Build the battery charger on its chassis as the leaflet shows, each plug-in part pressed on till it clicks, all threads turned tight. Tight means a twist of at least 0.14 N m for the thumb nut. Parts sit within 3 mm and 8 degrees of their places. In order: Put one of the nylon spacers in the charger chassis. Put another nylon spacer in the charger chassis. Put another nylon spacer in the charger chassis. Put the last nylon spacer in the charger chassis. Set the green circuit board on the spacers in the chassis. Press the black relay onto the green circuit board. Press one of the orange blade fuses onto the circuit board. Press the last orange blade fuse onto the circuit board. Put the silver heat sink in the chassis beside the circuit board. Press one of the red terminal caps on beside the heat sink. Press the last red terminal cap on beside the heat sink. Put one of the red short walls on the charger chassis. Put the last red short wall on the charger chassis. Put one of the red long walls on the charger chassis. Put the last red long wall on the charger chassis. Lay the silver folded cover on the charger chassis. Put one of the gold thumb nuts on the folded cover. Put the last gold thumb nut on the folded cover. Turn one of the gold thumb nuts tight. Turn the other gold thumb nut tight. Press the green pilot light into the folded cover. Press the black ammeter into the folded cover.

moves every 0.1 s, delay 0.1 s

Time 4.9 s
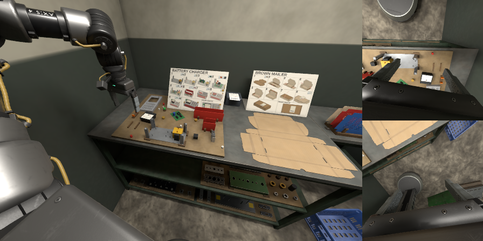C539 R629554278500600500591500458110e623485215 L440580367500600500409500542110e399499320 E525539

hold
L509500490
L523500475
L536499461
L542499454
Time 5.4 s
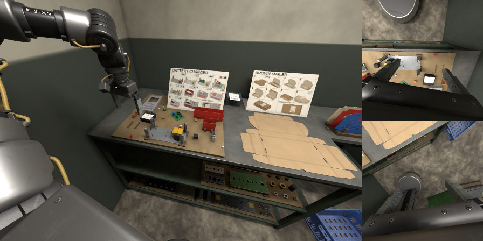C539 R629554278500600500591500458110e623485214 L448580358500600500409500542110e400497319 E525539

L540499456
L534500462
L522500475
L510500488
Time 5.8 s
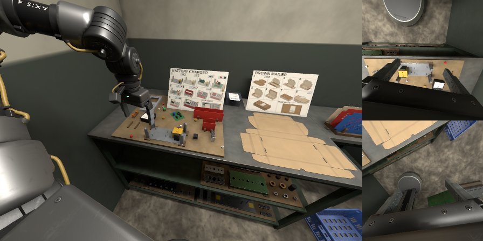C539 R629555278500600500591500458110e623485215 L461580344499600501409499542110e405493319 E525539

hold
L500500500
hold
hold
